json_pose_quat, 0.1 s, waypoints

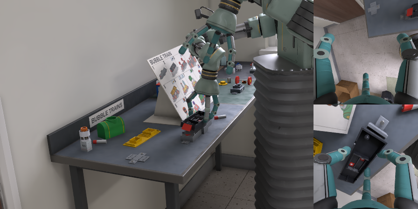R 432 -5 55, 19 0 -98, -85 50 -17, 64, tips 0 -46 147, 29 22 146, -30 22 146. L 458 301 332, 46 9 -89, -16 -97 -18, 142, tips 0 82 147, 71 -41 147, -71 -41 147. Base. Camera 643 1478 566, -3 -96 -29, -100 5 -7
{"right": {"position": [0.432, -0.005, 0.055], "rotation": [0.083, -0.497, 0.863, -0.050], "gripper": 0.064, "thumb": [0.000, -0.046, 0.147], "index": [0.029, 0.022, 0.146], "middle": [-0.030, 0.022, 0.146]}, "left": {"position": [0.458, 0.301, 0.332], "rotation": [0.072, -0.966, 0.102, -0.229], "gripper": 0.142, "thumb": [0.000, 0.082, 0.147], "index": [0.071, -0.041, 0.147], "middle": [-0.071, -0.041, 0.147]}, "base": [0.000, 0.000, 0.000]}

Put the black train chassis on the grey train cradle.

{"right": {"position": [0.431, -0.006, 0.051], "rotation": [0.083, -0.497, 0.862, -0.049], "gripper": 0.048, "thumb": [0.000, -0.038, 0.146], "index": [0.030, 0.018, 0.146], "middle": [-0.030, 0.018, 0.146]}, "left": {"position": [0.458, 0.302, 0.332]}}
